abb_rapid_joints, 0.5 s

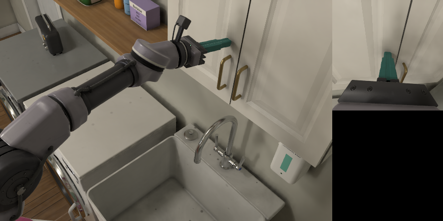R joints -39 16 19 83 96 -24 94, 729 487 695, 78 60 -16, 61 -79 0, 0. Camera 638 -260 1204, -6 69 -72, 100 9 0
MoveAbsJ [-39.1,15.7,19.2,83.1,96.4,-23.9,93.6], vmax, fine, tool0;
g_MoveTo 0.0;

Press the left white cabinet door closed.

MoveAbsJ [-39.0,16.1,19.0,82.8,94.9,-23.0,94.5], vmax, fine, tool0;
g_MoveTo 0.4;
